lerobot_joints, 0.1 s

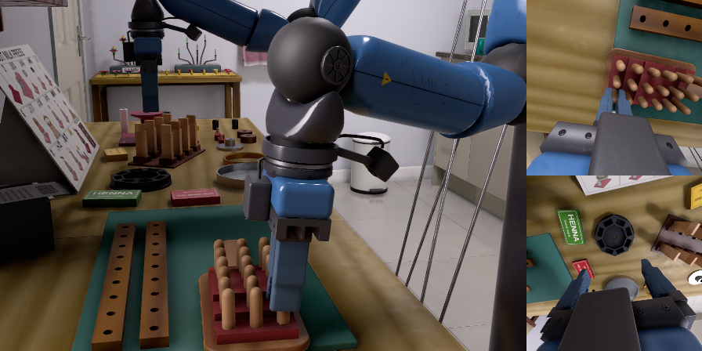R joints 5 27 87 0 -114 -5, 581 -262 167, 0 0 -100, 0 -100 0, 94. L joints 24 6 98 3 -99 -26, 457 374 61, 10 0 -100, -4 -100 0, 11. Torso joints 717. Base. Camera 569 869 316, -18 -95 -26, -98 18 0
{"right_j1.pos": 5.2, "right_j2.pos": 27.2, "right_j3.pos": 86.6, "right_j4.pos": 0.0, "right_j5.pos": -113.9, "right_j6.pos": -5.2, "right_grip.pos": 100, "left_j1.pos": 24.2, "left_j2.pos": 5.8, "left_j3.pos": 97.8, "left_j4.pos": 2.5, "left_j5.pos": -98.9, "left_j6.pos": -25.8, "left_grip.pos": 12, "t1.pos": 716.5, "forward.pos": 0.0, "left.pos": 0.0, "turn_left.pos": 0.0}

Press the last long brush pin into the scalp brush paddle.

{"right_j1.pos": 5.0, "right_j2.pos": 27.5, "right_j3.pos": 86.1, "right_j4.pos": -0.1, "right_j5.pos": -113.7, "right_j6.pos": -5.0, "right_grip.pos": 100, "left_j1.pos": 24.2, "left_j2.pos": 5.9, "left_j3.pos": 95.4, "left_j4.pos": 2.5, "left_j5.pos": -96.8, "left_j6.pos": -25.8, "left_grip.pos": 0, "t1.pos": 716.0, "forward.pos": 0.0, "left.pos": 0.1, "turn_left.pos": 0.0}
